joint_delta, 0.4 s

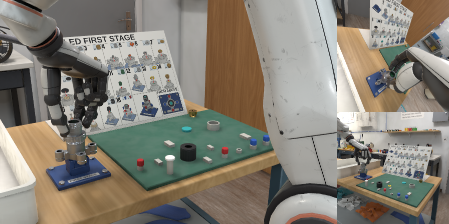R joints -18 12 101 -62 78 75, 622 51 127, -1 0 -100, 47 -88 0, 38, tips 21 36 176, 34 96 178, 9 96 177, -14 57 89, -31 58 79. Torso joints 448. Base. Camera -97 340 406, 75 -57 -32, -61 -80 0

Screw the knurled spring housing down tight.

R570392631663160228490t501506500i499496500m500496500r500500505l501498506 B500500500
